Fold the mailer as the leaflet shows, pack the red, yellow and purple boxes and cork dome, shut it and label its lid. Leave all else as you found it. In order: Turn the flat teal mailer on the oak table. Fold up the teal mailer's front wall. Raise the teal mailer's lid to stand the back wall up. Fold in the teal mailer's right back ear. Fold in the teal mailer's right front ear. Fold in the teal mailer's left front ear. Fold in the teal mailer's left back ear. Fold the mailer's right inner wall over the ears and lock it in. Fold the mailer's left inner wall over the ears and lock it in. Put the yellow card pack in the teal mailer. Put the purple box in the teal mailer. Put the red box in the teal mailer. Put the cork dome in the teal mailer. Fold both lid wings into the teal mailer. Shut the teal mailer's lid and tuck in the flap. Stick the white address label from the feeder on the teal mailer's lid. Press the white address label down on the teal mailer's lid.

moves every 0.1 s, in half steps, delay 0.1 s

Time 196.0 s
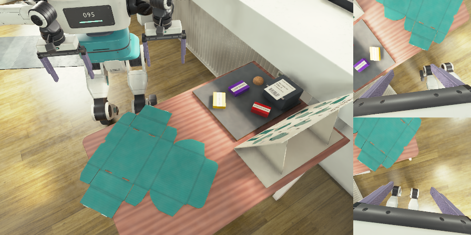C553 R395665423500600500401500489128e324610446 L484665444500600500401500489128e516596513

hold
B500500504
B500500515
B500500531
R502500500 L502500502 B500500545
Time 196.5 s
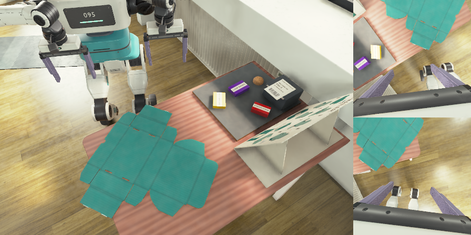C553 R398665423500600500401500486128e326610445 L487665447500600500401500486128e516596515

B500500556
R502500500 L502500502 B500500565
B500500570
B500500571
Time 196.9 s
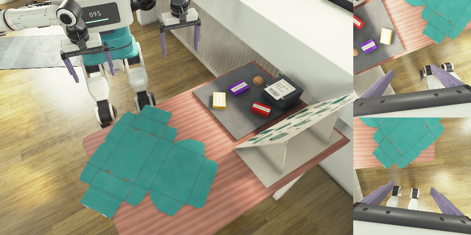C553 R418665426500600500405500469128e341610435 L501665465500600500405500469128e518596535

B500500568
R500500500 B500500562
B500500554
B500500542
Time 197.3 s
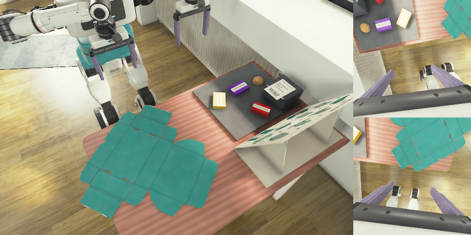C553 R439665432500600500413500450128e363610426 L512665488500600500413500450128e515596560

R498500500 L500500498 B500500528
B500500512
R498500498 L499500496 B506500498
L498500498 B518500485
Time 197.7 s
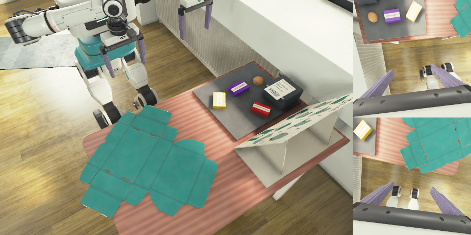C553 R446665436500600500417500444128e373610423 L515665496500600500417500444128e512596571

B533499473
R501504496 L502502496 B546498464
B554498458
B558498456
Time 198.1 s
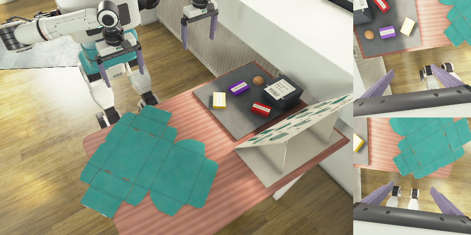C553 R445665418500600500412500452128e371610414 L520665472500600500412500452128e521596551

R500500500 B556498456
L498500498 B551498460
L498500500 B541499467
B528499477
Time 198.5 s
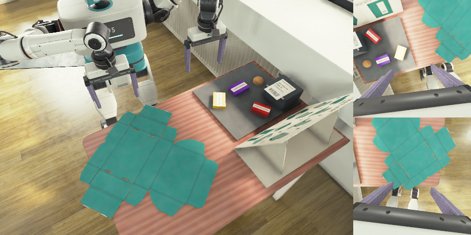C553 R442665392500600500407500464128e368610397 L522665435500600500407500464128e534596513

B513499489
L499498506
hold
hold
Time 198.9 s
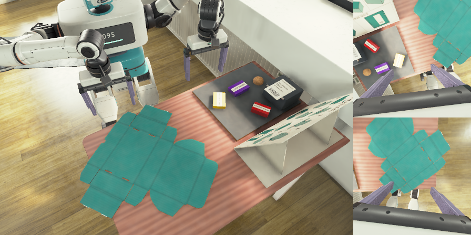C553 R440665386500600500406500467128e366610392 L522665427500600500406500467128e537596500

R502500498
hold
hold
hold
R502502502
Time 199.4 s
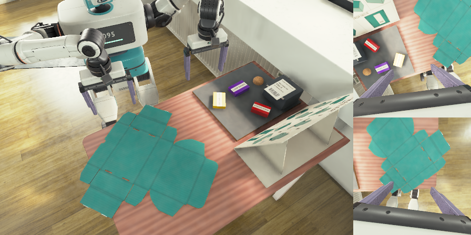C553 R440665386500600500406500466128e366610392 L522665428500600500406500466128e537596501

R507504507504504497500
R518506516513508492500
R531508526520512486500
R542510538527518481500
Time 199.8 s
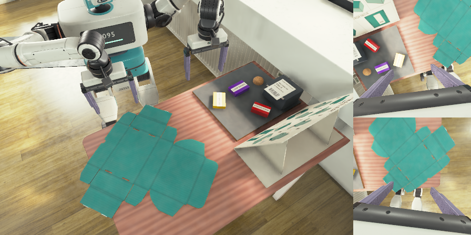C553 R443666389504600506405506471128e366611391 L522665427500600500406500466128e537596501

R552506547535524476500e491526489
R562498552546530474500e490532487
R572486554554538473500e490544485
R580470553564544472500e490554483
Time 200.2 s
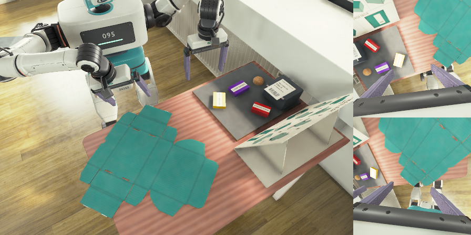C553 R456666399526591532404528496128e365617389 L522665427500600500406500466128e537596501

R585452541574550473500e486558484
R586432521584556475500e482562486
R583416495596562478500e479570487
R578404458607566482500e475578491
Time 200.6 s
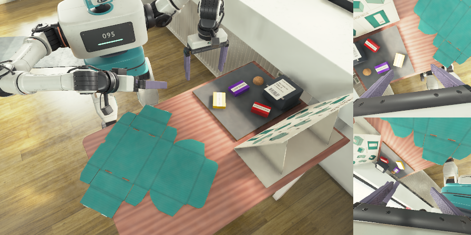C553 R474654406560556558420532551128e363629385 L522665427500600500406500466128e537596501

R566404412617568485500e474578495
R548416363626568490500
R526442318636566491500
R500480284642566490500
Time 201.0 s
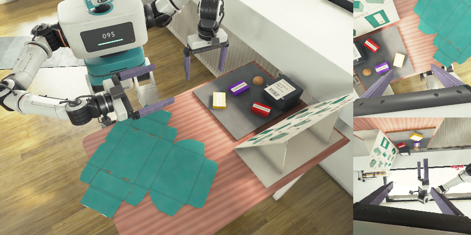C553 R487635383591499542459469586128e358645384 L522665428500600500406500466128e537596501

R474524265642564490500
R457556273635558489500e474554513
R449576298622554492500
R453588333607550496500
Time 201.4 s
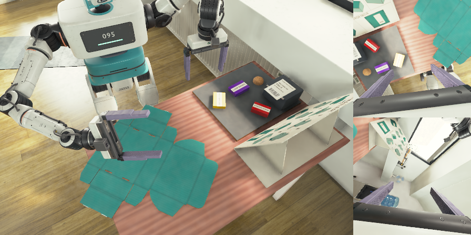C553 R480642335596477482483405528128e352661387 L522665427500600500406500466128e537596501

R458592372595546500500
R466600407588540505500e504502501
R468606439584534509500e506496499
R466612467581530512500
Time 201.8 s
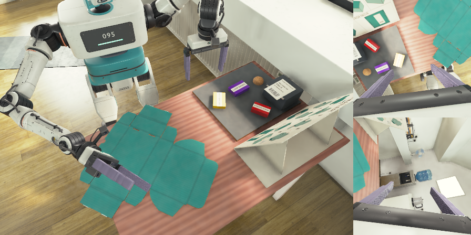C553 R471663309583506445482409463128e351663387 L522665427500600500406500466128e537596501

R460606483577528514500
R455592492571526515500e511488495
R450574498563526514500
R445556501556524515500
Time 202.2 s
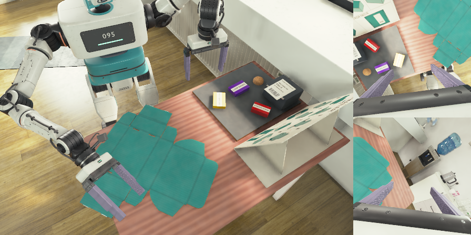C553 R462685306569545444477440424128e353660386 L522665428500600500406500466128e537596501

R443538503551522515500
R444524509547520512500
R452516516543518510500e508486499
R459508519537514507500e512492498
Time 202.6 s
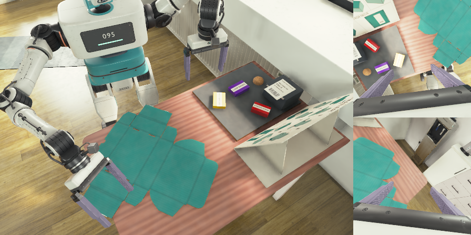C553 R450692308556570455467469411128e355656385 L522665427500600500406500466128e537596501

R465508524535510507500
R471502524529508506500
R477498525526506505500
R481498522520504503500
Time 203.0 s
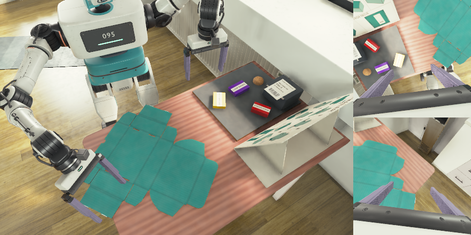C553 R443693313550581470461490408128e357654385 L522665427500600500406500466128e537596501

R488498517516502502500
R493498511510500501500
R497498506506500501500
R498500504
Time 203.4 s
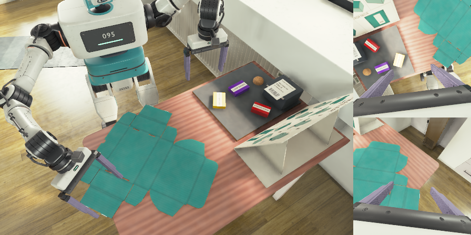C553 R440692316549585479460500408128e357652385 L522665427500600500406500466128e537596501

hold
hold
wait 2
L502498500
L506496501498500500500
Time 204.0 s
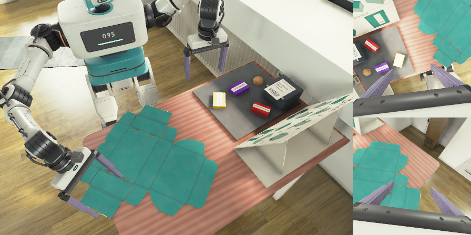C553 R440693317549585479460500408128e358652385 L522665428500600500406500466128e537596501

L510494503496502501500
L511492506494504503500e505508523
L515488506492504503500e504508529
L519484507490504503500e508512533
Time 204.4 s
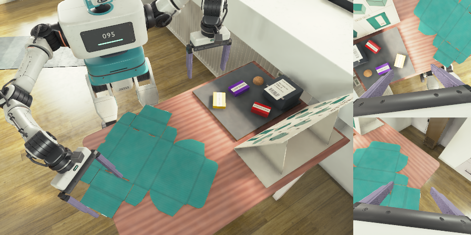C553 R440693317549585479460500408128e358652385 L524664428499600496405497468128e538597504

L523484507487506504500e509518537
L523484509485506504500e511524542
L523484509483508504500e510528544
L523482509483512504500e512534546
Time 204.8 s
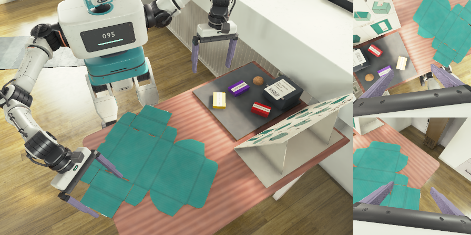C553 R440693317549585479460500408128e358652385 L529660430495599486404491473128e540601512

L523484509481514506500e512540544
L519486507479516505500e514548544
L516486504477518505500e515554540
L510486499475520505500e516560534
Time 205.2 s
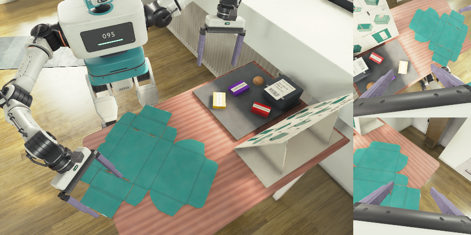C553 R440692317549585479460500408128e358652385 L534656432488595471402484486128e543610522

L505488495473524505500e515562526
L499490490471528504500e516568518
L492488483469530502500e517574506
L483486478470532500500e517572496
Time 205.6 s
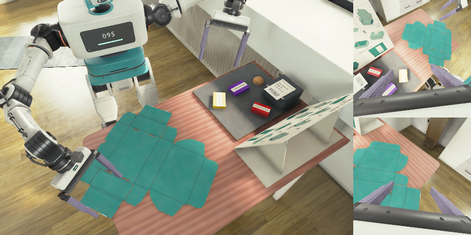C553 R440692317549585479460500408128e358652385 L534654430477586455403479510128e547625528

L473484472468534498500e518570482
L466480467470534500500e516566472
L458478464475528505500
L456478466482518512500e514548457
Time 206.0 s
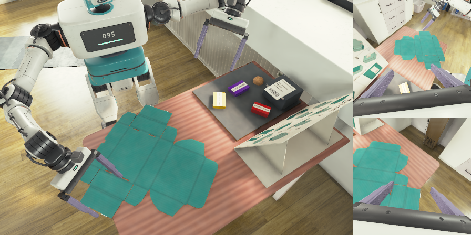C553 R440692317549585479460500408128e358652385 L528650424464574444409484538128e551640525

L450480467491510519500e509526459
L447488471503504523500e510520453
L447506471517498524500e508518437
L445524471529494524500e507514430
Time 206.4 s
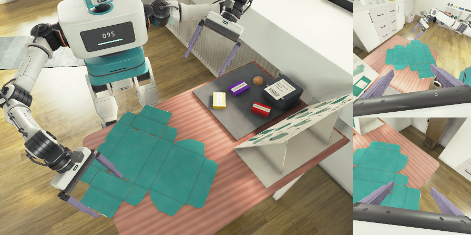C553 R440693317549585479460500408128e358652385 L517647417450567445414473544128e553648514

L445536473538490519500e504504426
L447540477543488514500e501494428
L448538481544488506500e497486427
L451536486542486499500e495478431
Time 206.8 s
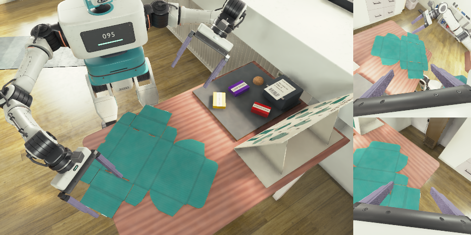C553 R440693317549585479460500408128e358652385 L505655411445574462416452526128e554650498

L455534488539484493500e492468434
Re500500500 L463530491538484487500e488464438
L471526494535482482500e484458439
L480524495529480480500e484458452
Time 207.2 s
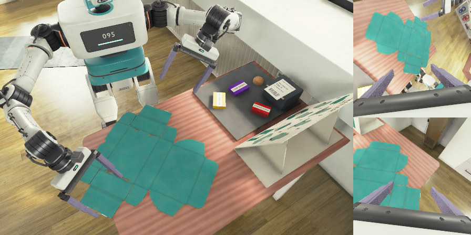C553 R440692317549585479460500408128e358652385 L496661409454587480411454501128e552643483

L488520496525480479500e482458455
L494514497523478477500e481454461
L498512500519478476500e480456467
L504508501515480476500e481458473
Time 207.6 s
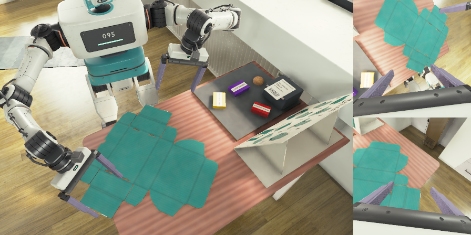C553 R440693317549585479460500408128e358652385 L494666408473596492407472479128e548634473

L508506501513480477500e481460477
L510504499509482479500e482464482
L510502499507484481500e484470486
L510498501506486485500e485474488
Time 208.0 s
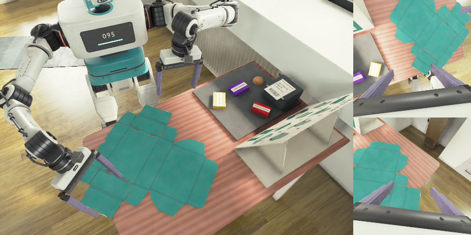C553 R440693317549585479460500408128e358652385 L495667408490600498408490463128e544625468

L508498501504488486500e489480493
L506498501501492490500e493486495
L504500501501496494500
hold
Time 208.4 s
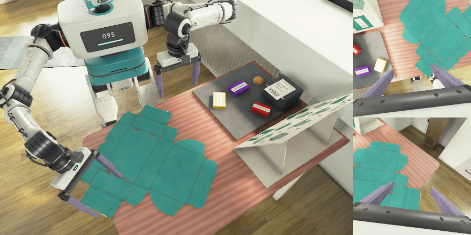C553 R440692317549585479460500408128e358652385 L497666408500600500410499456128e541621466

hold
hold
R506508497500500500460 L477518487500490500472
R513516492500500500460 L453538472500478500500
R519524490500500500460 L431558457500468500500
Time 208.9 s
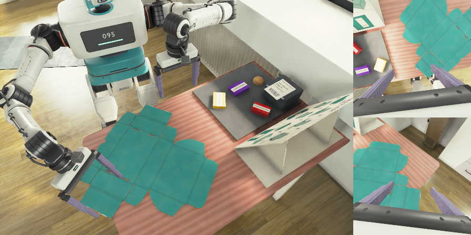C553 R441693316549585479460500408128e358652385 L495668407500600500412500453128e540621464

R523528491 L418568449500462500500e454504436
R524532489498500502460 L412572446500458502500
R520534488498500502460 L410570446498458502500
R517534492500500500460 L410572446498458502500
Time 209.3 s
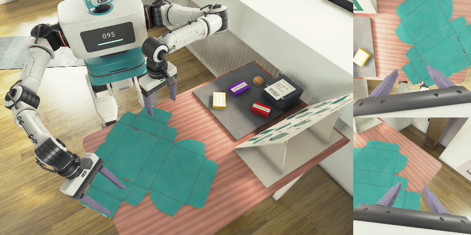C553 R445699314549585479460500408067e364654385 L478682397500600501428501431100e530622450

R515536494500500500460 L412574446498460502500
R511536493498500500472 L422584452498464502500
R509538495 L435592459498470502500e443540456
R504532499 L459584475498480500500e463536473
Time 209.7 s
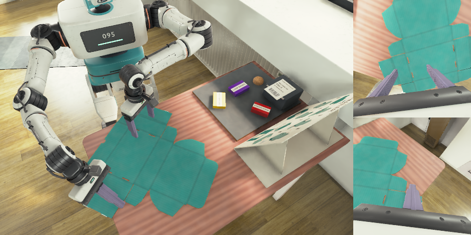C553 R449707312548585479460499408000e369656385 L460699386500600501452501412100e515629436

R502524500 L483568488e485532488
R500524500 L497550496498498502500e499526496
R500530500 L500534498e502520498
R500518500 L502518498e502506500
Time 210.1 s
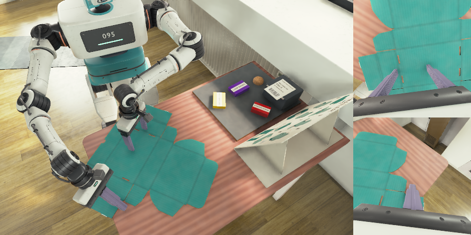C553 R449713312548585478460499408000e370659386 L454714383500600500460500408100e510636432

R498506500 L500506500
hold
hold
R493506507502500502500 L498504502
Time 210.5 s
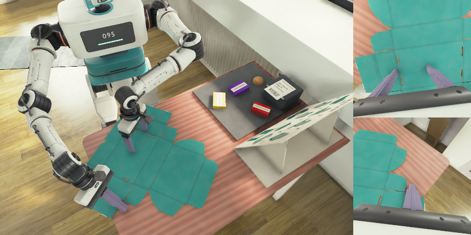C553 R449715312549584478460499408000e370660386 L454716383500600500460500408100e510637432

R484506516503502504500
R469506520505508509500 L498504504500508500500
R455506520507514511500 L497504506500516500500
R443506519508520513500 L497504506500520500500
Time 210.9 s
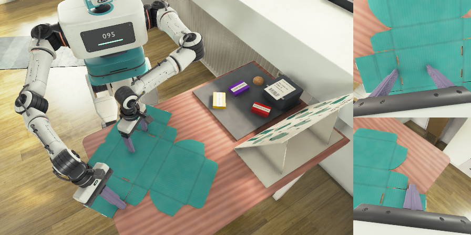C553 R447715315546586478458499409000e366661386 L454716383500600500458500409100e510637432

R439506520510524515500 L499504504500524500500
R437506522510526515500 L499504504500526500500
R437506522510526513500 L501504506500526500500
R438506526512526514500e468486500 L501504506500526500500
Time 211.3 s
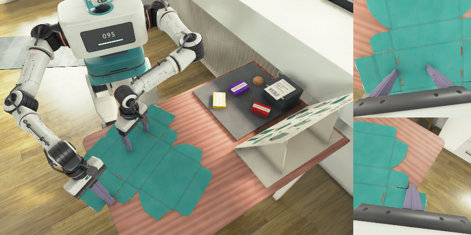C553 R435715319533591476443499418000e357660386 L454716384500600500443500418100e510637432

R440506529512526516500 L501504506500526500500
R444506531512524514500 L501504506500526500500
R447502534513524512500 L501504504500526500500
R449504536515526512500 L501504504500526500500
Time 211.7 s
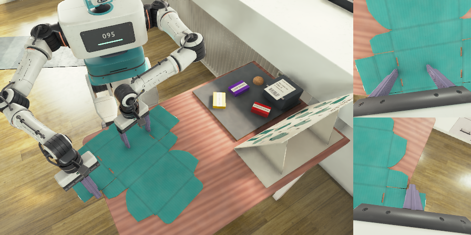C553 R422716325520596479428499430000e350658386 L454716386500600500428500430100e511637433

R451506538515526510500 L501504504500526500500
R454504540515524510500 L501504506500526500500
R454502542515524510500 L501504506500526500500
R458502545515526508500 L503504506500526500500
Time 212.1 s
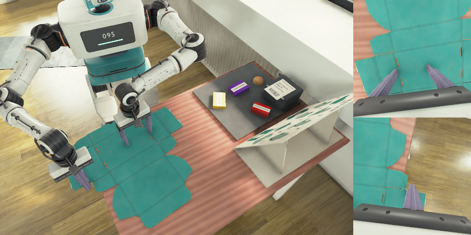C553 R411717334509599486416500445000e345658387 L454716387500600500416500446100e512638433

R460502547515526508500 L503504504500524500500
R468502542513520508500 L501504504500522500500
R475502535511516506500 L502504502500518500500e504498502
R483502526510512503500 L502504502500512500500
